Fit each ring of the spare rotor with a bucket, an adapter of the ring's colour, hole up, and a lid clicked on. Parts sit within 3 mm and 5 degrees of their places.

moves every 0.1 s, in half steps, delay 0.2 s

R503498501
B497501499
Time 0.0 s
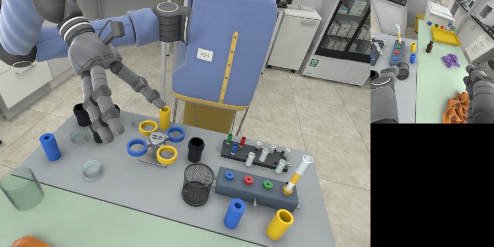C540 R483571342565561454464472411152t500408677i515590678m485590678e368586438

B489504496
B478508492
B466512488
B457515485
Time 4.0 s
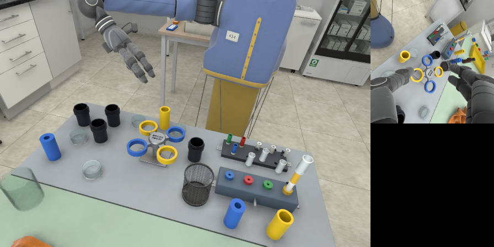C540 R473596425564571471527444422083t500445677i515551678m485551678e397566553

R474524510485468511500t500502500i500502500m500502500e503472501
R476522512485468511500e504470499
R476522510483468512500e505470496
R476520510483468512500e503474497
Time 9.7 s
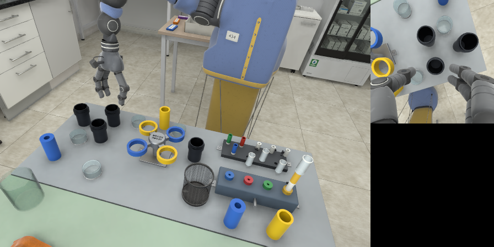C540 R440629440498598482420509559077t500450677i515549678m485549678e408519555

R495514504495484512500
R497512503498492507500
R499510503
hold
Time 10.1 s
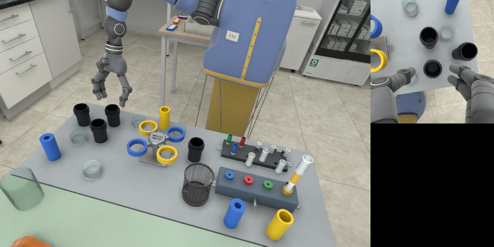C540 R439632440490597476410501543077t500450677i515549678m485549678e406524556

R503500501
hold
hold
hold
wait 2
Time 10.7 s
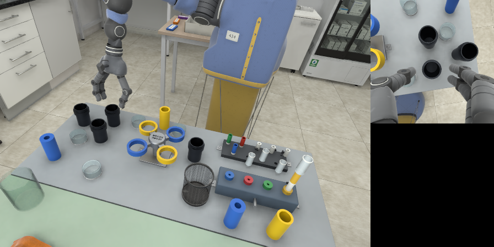C540 R438633440489597477410500543077t500450677i515549678m485549678e405524556

R504494501
R505494503
R505494503
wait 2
R504516499t500502500i500497500m500497500
R503534497t500505500i500495500m500495500
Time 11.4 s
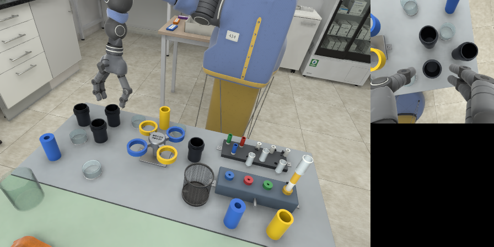C540 R439633440489597476410500543077t500450677i515549678m485549678e406524556

R503542495i500495500m500495500
R503540497t500505500i500495500m500495500
R504530501t500505500i500495500m500495500e488540495
R503518501t500505500i500495500m500495500e487536504
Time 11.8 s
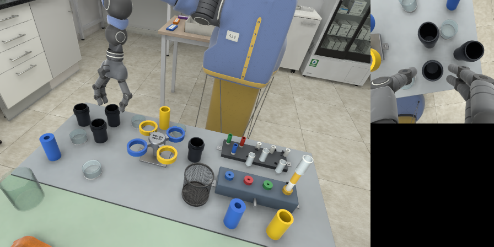C540 R439638440489597477410500543071t500452677i515546678m485546678e405527553

R503506501t500505500i500495500m500495500e491524505
R503500501t500505500i500495500m500495500
Rt500505500i500495500m500495500
Rt500505500i500495500m500495500
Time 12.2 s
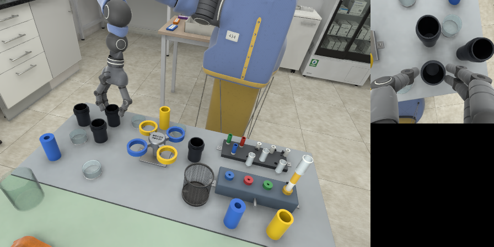C540 R439644439489597477410500543060t500458677i515541678m485541678e403532553

Rt500501500i500499500m500499500
Rt500508498i500495499m500495499
Rt500515496i500490498m500490498
Rt500519495i500486497m500486497
hold
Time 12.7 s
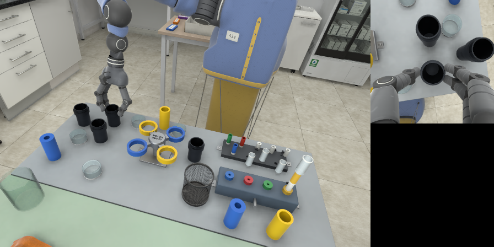C540 R439644439489597477410500543053t500462677i515537678m485537678e403533553

Rt500518495i500484496m500485496
R503492501
R504476501
R506456500
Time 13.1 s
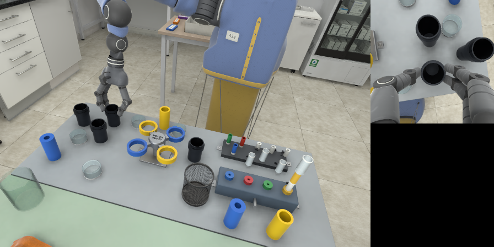C540 R439644439489597477410500543050t500464676i515537678m485536678e403533553

R515432495501498502500
R527418487e513462494
R547418475500496500500e521454474
R564428463500494500500e528452456
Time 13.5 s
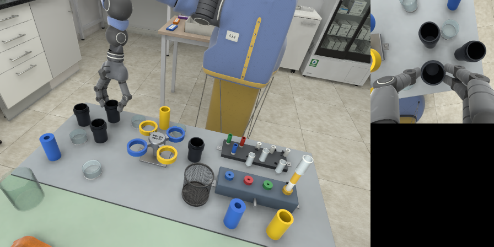C540 R440636439489597476409500542050t500464676i515536678m485536678e404530553

R578446455502494499500
R585464450502494499500
R587472450500494500500
R588476452500494500500e538470427
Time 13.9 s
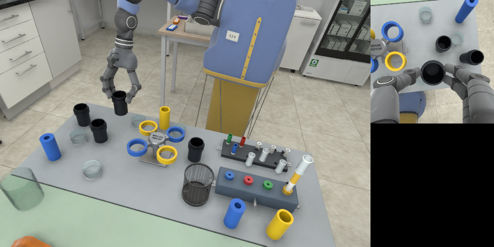C540 R450623433490597476408500539050t500464676i515536678m485536678e410519544

R588480452500494500500e542470426
R582486454500494500500e537480432
R561502466e524498449
R536514480498496501500e513508467
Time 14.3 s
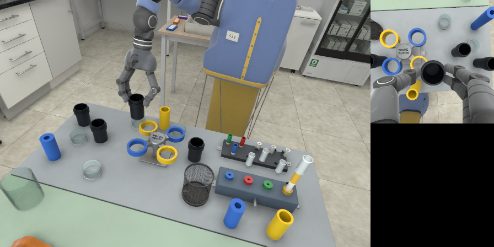C540 R470617421490597477406499535050t500464676i515536678m485536678e419511528

R517516495
R506508500
hold
hold
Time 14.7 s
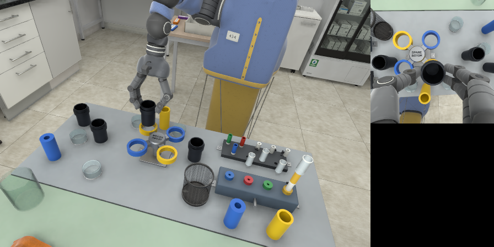C540 R479620416491597476405499533050t500464676i515536678m485536678e424511519

hold
R502500499
R500506500
R500516500
R503524501
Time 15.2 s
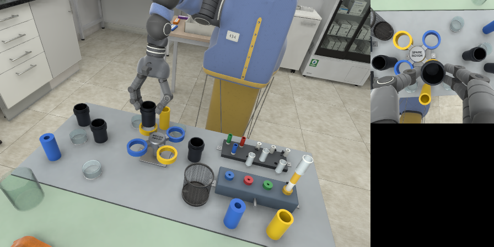C540 R479620416491597476405499532050t500464676i515536678m485536678e423511519

R504538501
R504548501
R503554501500500500500
R503550503e492530488
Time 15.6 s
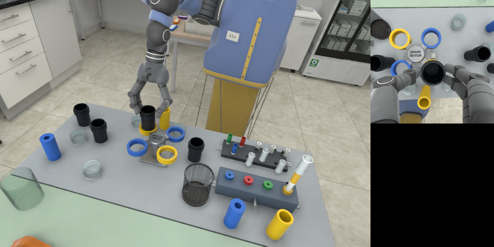C540 R479626415491597476405499533050t500464676i515536678m485536678e423515517

R503538503e495522491
R503524503e494518495
R503510501e495514497
R504506501e496510499
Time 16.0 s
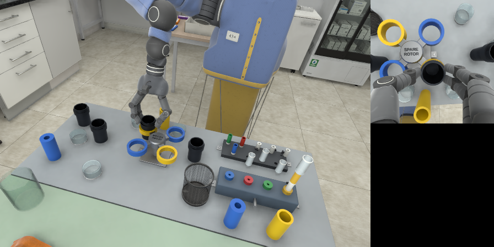C540 R479637415491597476405499533050t500464676i515536678m485536678e422520514

hold
hold
R504500501t500509498i500492499m500493499
R504498501t500501500i500499500m500499500
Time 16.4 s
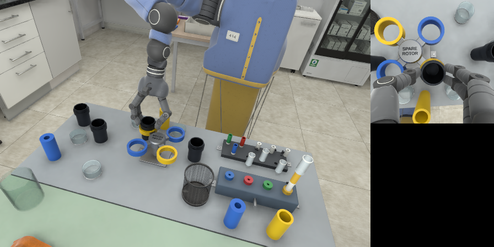C540 R479638416490597476406498533050t500464676i515536678m485536677e422520514

Rt500499500i500501500m500501500
R503496501t500498500i500503500m500503500
R503492501499500498500t500497500i500504500m500504500
R503490501t500491500i500508500m500508501
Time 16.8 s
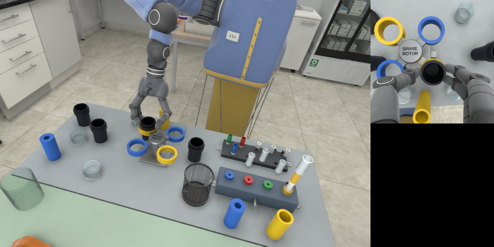C540 R479638415490597476406499533053t500462677i515538678m485538677e422520514

R503478501t500488500i500510500m500510501
R499462503
R485442507500502500500t500495500
R467430515500504500500
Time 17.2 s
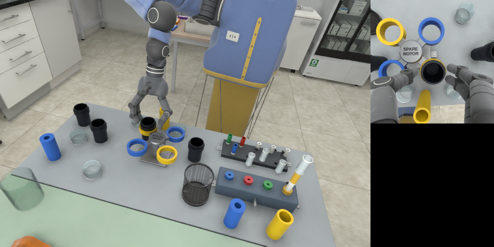C540 R479636415491597476405500533069t500454677i515545678m485545678e421520515

R441438520500506500500e482482558
R420460527500508500500
R406482529500510500500
R403500532501510502500
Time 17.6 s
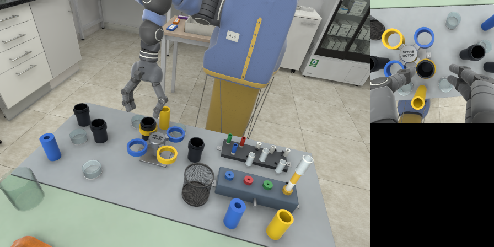C540 R471624418491597476406500535078t500449677i515549678m485549678e419515524

R403510532501508502500e467528563
R405514532501508502500e469528562
R405514532499510503500e470532559
R408514533499510503500e474532556
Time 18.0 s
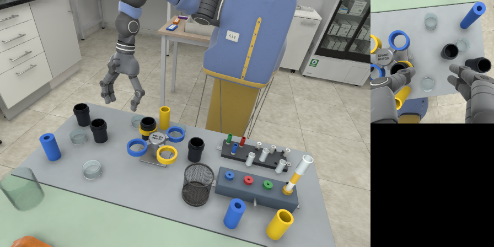C540 R450623424490597477409500541078t500449677i515549678m485549678e412519538

R405514532501510502500e475532556
R405512532500510500500e479532553
R409512530498510501500e480532550
R417512528499508503500e483530541
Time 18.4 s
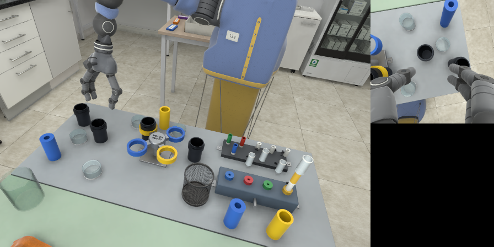C540 R429627431488597477412500547078t500449677i515549678m485549678e406525551

R436514522501506502500e488524529
R457514516501504502500
R480510508
R497504503499502503500
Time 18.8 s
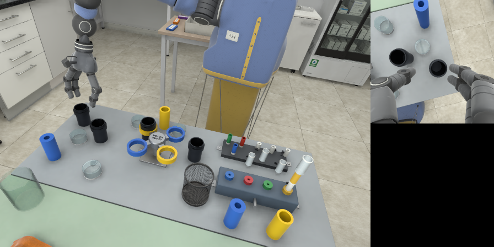C540 R411631436487597477415501552078t500449677i515549678m485549678e403531560

hold
hold
hold
R502516499t500505500i500495500m500495500
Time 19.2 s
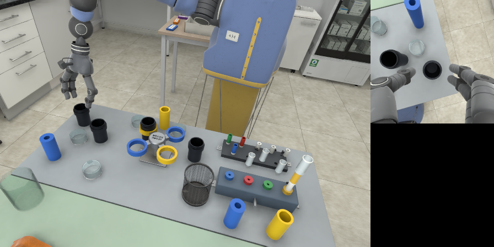C540 R408633437486596477415500553078t500449677i515549678m485549678e402532561

R501534497
R502544499t500505500i500495500m500495500
R504540499t500505500i500495500m500495500
R504530501t500505500i500495500m500495500
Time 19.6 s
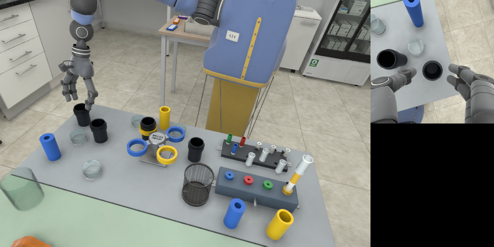C540 R408636437486596477416500553071t500452677i515546678m485546678e402534560

R503518503t500505500i500495500m500495500
R503506503t500505500i500495500m500495500
Rt500505500i500495500m500495500
Rt500505500i500495500m500495500
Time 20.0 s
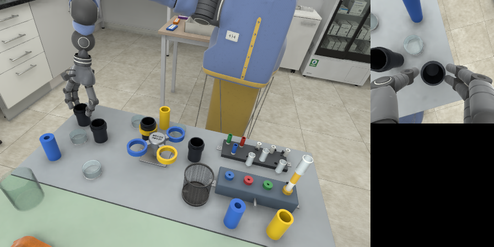C540 R408644437486596477416500554060t500458677i515541678m485541678e401537559

Rt500501500i500494500m500499500
Rt500507499i500495499m500495499
Rt500514497i500491498m500490498
Rt500520494i500487496m500486496
hold
Rt500519495i500485497m500484497
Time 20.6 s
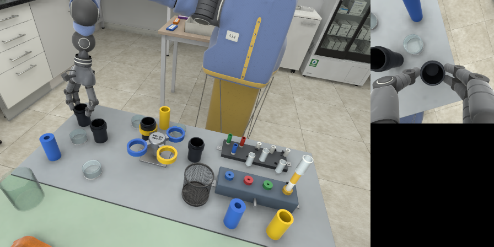C540 R408644437486596477416500553052t500462677i515536678m485537678e401537560

Rm500484497
R503494501i500484497
R503476501e504488499
R504454501
R511428495
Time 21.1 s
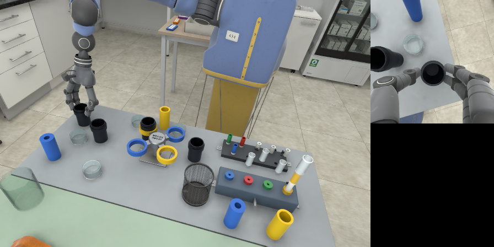C540 R408644437486596477416500553051t500464676i515537678m485537678e401537560

R518414490
R535408477500496500500
R552416465502492499500e520454464
R567434452503490501500e525454446
